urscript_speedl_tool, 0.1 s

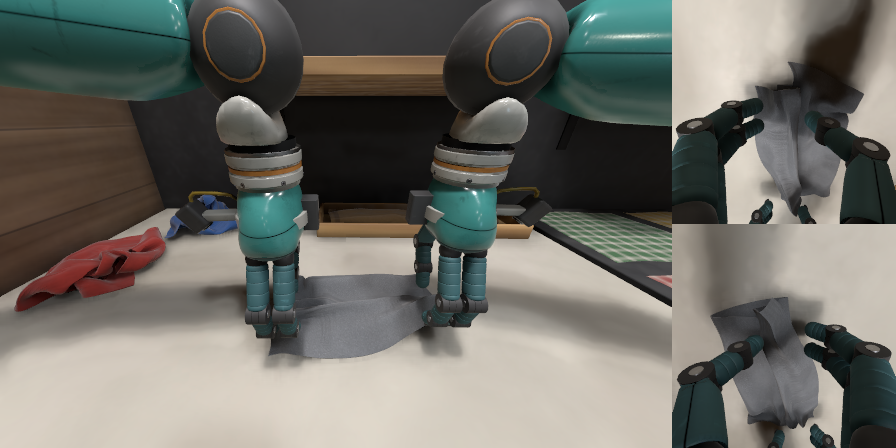R 117 196 213, 0 100 6, 0 6 -100, 40, tips 0 -29 145, 12 28 146, -12 28 147. L -58 196 201, 0 100 6, -1 -6 100, 40, tips 0 29 146, 12 -28 146, -12 -28 147. Base. Head 0 25. Camera 246, 0 42 91, 100 0 0

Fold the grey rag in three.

speedl(in_tool([-0.048, 0.041, -0.008, 0.00, 0.00, 0.00]), a=5) # right
rq_move(174) # right
set_thumb([0.000, 0.000, 0.000]) # right
set_index([0.000, 0.000, 0.000]) # right
set_middle([0.000, 0.000, 0.000]) # right
speedl(in_tool([-0.036, -0.024, -0.012, 0.00, 0.00, 0.00]), a=5) # left
rq_move(174) # left
set_thumb([0.000, 0.000, 0.000]) # left
set_index([0.000, 0.000, 0.000]) # left
set_middle([0.000, 0.000, 0.000]) # left
set_base([0.000, 0.000, 0.00])
set_head([0.00, 0.00])
